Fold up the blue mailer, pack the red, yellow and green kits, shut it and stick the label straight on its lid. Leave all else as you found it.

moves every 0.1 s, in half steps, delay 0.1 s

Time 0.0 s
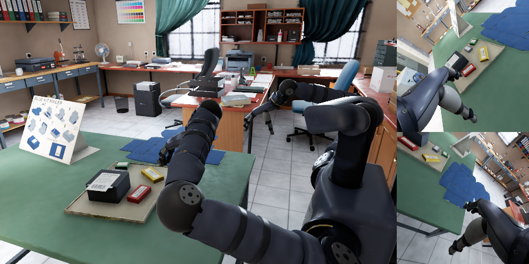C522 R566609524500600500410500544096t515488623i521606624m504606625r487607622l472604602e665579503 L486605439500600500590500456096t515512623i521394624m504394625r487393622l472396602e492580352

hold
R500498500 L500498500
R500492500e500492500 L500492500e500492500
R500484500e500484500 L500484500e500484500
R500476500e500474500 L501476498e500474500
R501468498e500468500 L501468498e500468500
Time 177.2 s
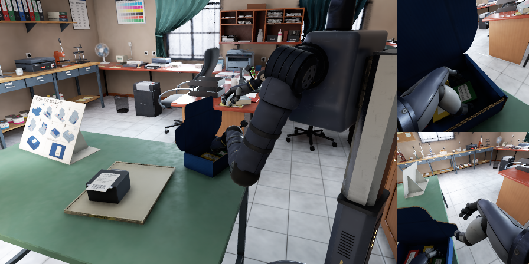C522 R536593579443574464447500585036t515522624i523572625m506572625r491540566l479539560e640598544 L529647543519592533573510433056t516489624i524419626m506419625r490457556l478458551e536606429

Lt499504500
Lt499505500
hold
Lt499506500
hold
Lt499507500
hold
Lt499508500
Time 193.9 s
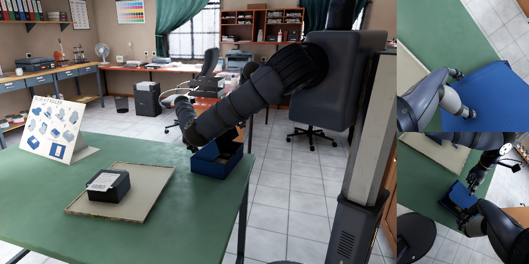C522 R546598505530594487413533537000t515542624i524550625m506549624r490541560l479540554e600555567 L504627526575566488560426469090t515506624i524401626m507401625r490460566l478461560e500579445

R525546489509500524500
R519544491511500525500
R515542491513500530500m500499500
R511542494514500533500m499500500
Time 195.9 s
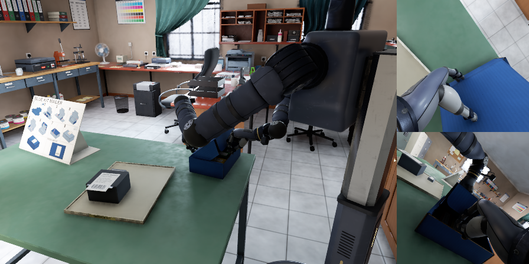C522 R533627512450584522423446533000t517541624i524551626m505543621r490541560l479540554e611575562 L503627527572568490562429467091t516511623i523406626m505404626r490460566l478461560e500580444

R498502499512500527500e501518487 L514508493510500518500t498490502i501496500m501506500
R503502499511500525500 L514508493510500518500t498490502i501496499m501505500
R503498499508500521500 L514512493508500517500t498489502m500503500
R503498497506500516500 L515516491508500517500t497487502m500500499
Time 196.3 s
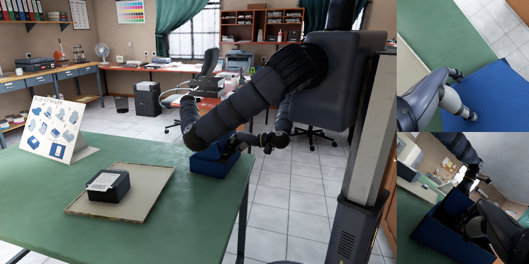C522 R533628511437573527433431529000t516541624i523549625m505543621r490541560l479540554e612579559 L504627526564576495570439463092t516512623i524401625m506409626r490460566l478461560e499581439

R504496495505500513500 L515518491507500519500t497485502m500495499
R505494494503500512500i500501500 L515520491509500519500t497482503m500493499
R508492493503500512500t500503498 L515524491509500519500t497480504m500494500
R508490493504500511500e512512492 L518526490509500519500t497478504
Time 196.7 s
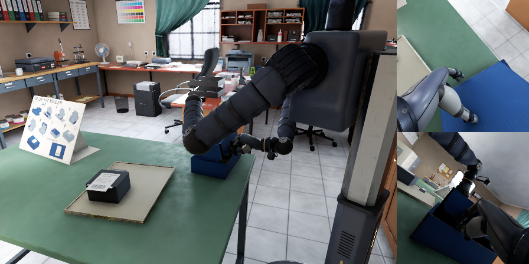C522 R536629510432567529438426526000t516539624i523546624m505543621r490541560l479540554e614582557 L505627526557582499575448460096t516514622i524401625m506402625r490460566l478461560e500583435

R507488494502500510500t500504498m500508504e517514492 L518528490507502519500t497476504m500498500
R503488497502500510500t500504498i502504501e516512494 L515528491507502519500t497473504m500499500
Ri502505502e508506497 Lt497471504
Rt500504498i502506502 Lt496470504
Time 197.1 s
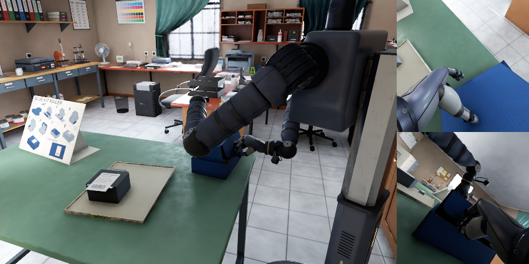C522 R538629509430564530441423525000t515537623i522544623m505542621r490541560l479540554e617585555 L506627526552585501577453457096t516514622i524401625m506401625r490460566l478461560e500583434

Ri502507503 Lt496469504
Rt500504499 Lt496469503
Rt500504499i503508503 L510532493502498510500t496468504
R491484505499500502500t500503499 L508530493499498506500t496467504
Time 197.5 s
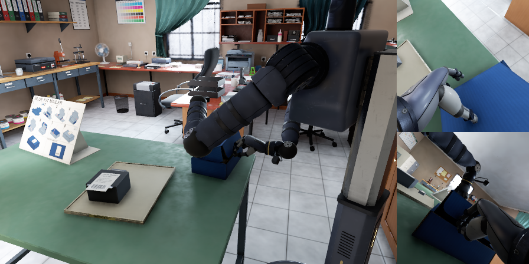C522 R538629509430564530441423525000t515537623i522544623m505542620r490541560l479540554e617585555 L506627526553585501577453457096t516513622i524401625m506401625r490460566l478461560e500583434

R490482507498498499500 L508528493497496503500t496467504
R491478509495498496500i503509503 L504526495496494498500
R491478511496496494500t499503499m499509505 L502524496494494493500t495469503
R492478512496496494500 L500522496493494492500t496470503
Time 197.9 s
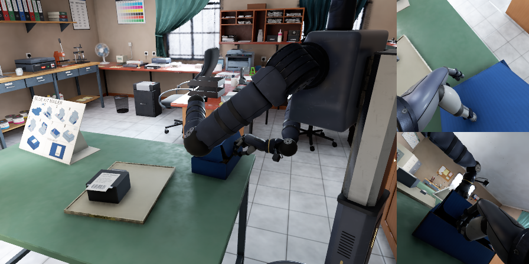C522 R538628509432568528437427525000t515537623i523545623m505543621r490541560l479540554e618583558 L506627525560580499574445462092t515508624i524401625m506401625r490460566l478461560e500583436

R494482513496496494500t499502499 L500518496493494492500t496473502
R495486511495496496500 L502518496495496496500
R497492507 L504518495t497479501
R498500505501498503500m500507504 L508520493502498510500t497482501
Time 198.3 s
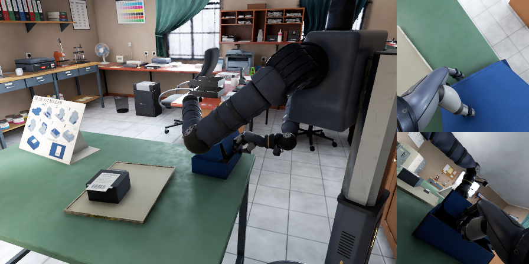C522 R539627510434571524433430524000t515538623i523547623m505544621r490541560l479540554e619580561 L506627525566575498571438467085t513501625i524401625m506401625r490460566l478461560e500582438

R498504504502500505500 L510520492505498518500t498484501
R499506502503500508500 L513522491508500521500t498485501
R499504502502500510500 L515524491508502521500t498485501
R499500502501500512500 L517526492506500520500t498486501
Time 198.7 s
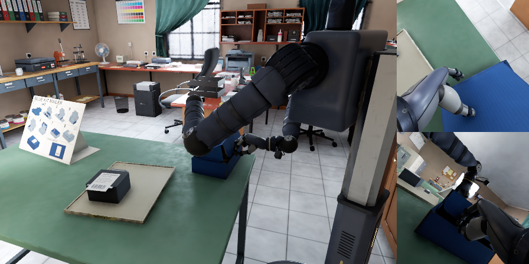C522 R540630509432569525435427522000t515538623i523547623m505544621r490541560l479540554e620582559 L506627525558581501576446465086t514501625i524401625m506401625r490460566l478461560e500583435

R502496501501502512500 L517528492506500520500t497487501
R499494502502502510500 L518530490505500518500t498488501
R497490503502500510500 L518532490504500515500t498488501
R494488504501500507500 Lt498488501
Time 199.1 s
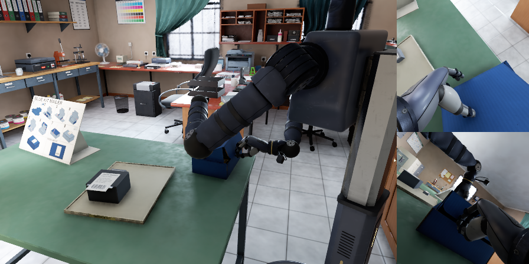C522 R541631509428565526439424521000t515537623i523545622m505543621r490541560l479540554e621584558 L506627525552585505580453463088t515504625i524401625m506401625r490460566l478461560e500584433

Lt497488501
hold
hold
R490486507497500501500 L516528494500500504500t497488502
R490486507497500497500e491486511 L513526495498500499500
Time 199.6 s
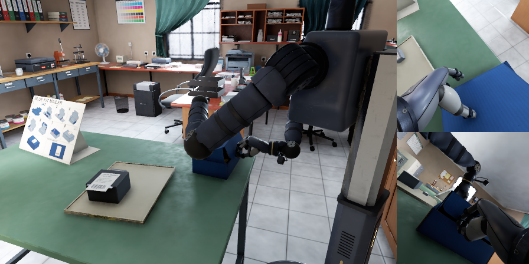C522 R542631509428564526439424521000t515537623i523545622m505543621r490541560l479540554e621584558 L506627525552585505580453463089t515505625i524401625m506401625r490460566l478461560e500584433

R489486510496500494500 L508522497494500493500
R489488510496498489500 L503516499492498488500t497488501
R491490511495498487500 L499512502491496485500t497489501
R492492512495498487500 L497506503491496485500t498490501
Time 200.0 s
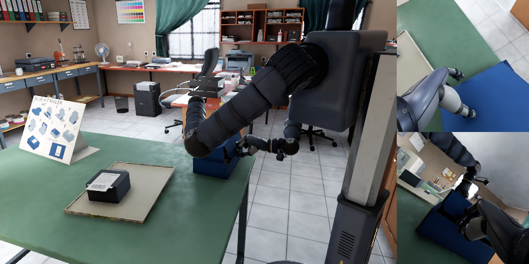C522 R541630510433570524433429522000t515538623i524548623m505546622r490541560l479540554e620581561 L507628525561579501575443466088t514504625i524401625m506401625r490460566l478461560e501584436

R491494509493498486500 L494504504493498486500t498492501
R490494507492500483500t500508498i500499500m500499500 L495502502496500489500t499495501
R489494506493500481500t501515495i498495498m500496497r500501499l500501499 L497500501498500495500t500498500
R489496506494500480500t501515495i498494498m500495497r500501498l500501498 L500500500t500501500
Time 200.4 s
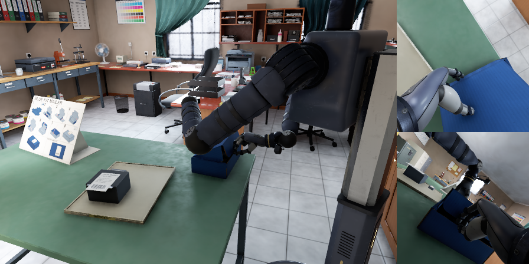C522 R540629511441578519426438525000t515541622i525550625m505548624r490541560l479540554e620577564 L506628525569572498569434470082t513497626i524401625m506400625r490460566l478461560e501583439

R489496506495500482500t500504499i499498500m500499500r500501497e483478512 Lt501503499
R489496506494500484500t499498501i500501500m500502501l500501498 L500502500501500503500t501505499e495496498
R494494504496500489500l500500499 L503504499500500504500t501506499m500502500
R497492501t500499500r500500501l500500501 L503504499501500507500t501506499
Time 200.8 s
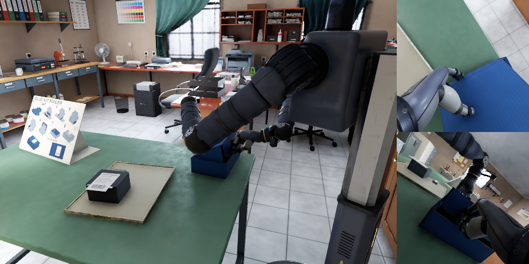C522 R538628512451586516419449527000t515542622i524550625m505548624r490542558l478541552e617573566 L506628525568573498569434470085t514500625i524401625m506400625r490460566l478461560e500582438

R502492501502500501500m500502501r500500502l500499502 L505504498503500508500t501505499
R503494499503500503500i500499500 L508504497505500509500t501504499
R503496499l501499501 L508504497503500508500
R502496501501500503500r500500501l501500501 L508504497502500505500t500502500m500499500
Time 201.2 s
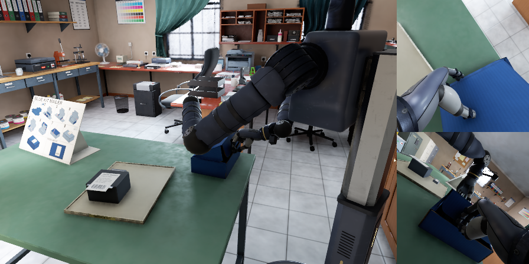C522 R539627511451585517419448527000t515541622i524551625m505548624r490542559l478540554e617573566 L506628525564577500573439469090t515505624i524401625m506401625r490460566l478461560e500583437

Rt499501500i499499500
Ri499499500
hold
Ri500498500 Lt499500500
Rm501502501
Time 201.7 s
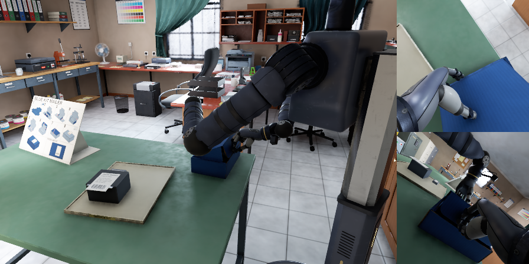C522 R539627511450585517419447526000t515541623i524550625m505548624r490542560l479540555e618573566 L506629525563577500573440469091t516506624i524401625m506400625r490460566l478461560e500583436

R497500503
R495500502i499499499 L502504501t499500500
R491502505500498500500i499499499 L502504501500498500500m500501500
R490502507 Lt499499500
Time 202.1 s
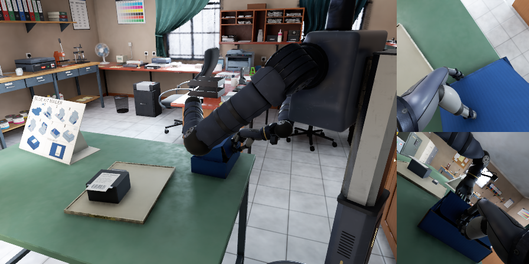C522 R539627512450585517419447526000t515540623i524549625m505548624r490542560l479540555e618573566 L506629525563577500573440469091t515507624i524401625m506400625r490460566l478461560e500583436

R490502507499498502500 L502502501499498502500
R492504507m500502501 L502502501501498503500
R495504506500500504500 L504504500502498505500
R498504504504500506500 L505506498505500509500
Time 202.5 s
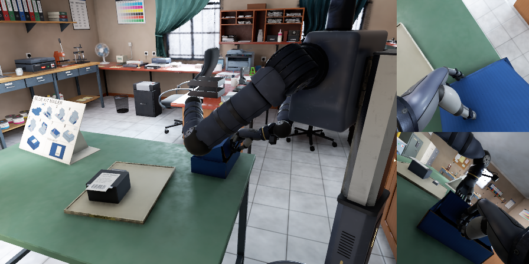C522 R538627513449585516419447525000t515540623i523550625m505547624r490542560l479540555e618573566 L506629525563578501574440470091t515507624i524401625m506400625r490460566l478461560e500583436

R499504502503500508500 L507506499504500511500t500498500
R499504502502500510500 L508508497504500511500
R502504501504500511500m500503501 L508510497505500513500t500497501
R504504500505500513500 L508510497504500515500
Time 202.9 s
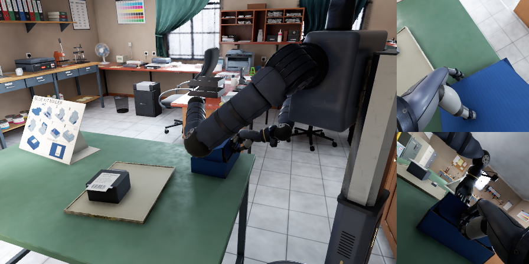C522 R538628513444581517423442524000t515540623i523550625m505547624r490542560l479540555e620575565 L507629525558582504578446468091t515507624i524401625m506401625r490460566l478461560e501584434

R505504498504500515500e503510493 L508510497504500515500
R507504499504500515500 L510510498505500513500t500497501
R505504498503500512500 L508508497506500511500
R506504496502500510500 L508508497505500509500
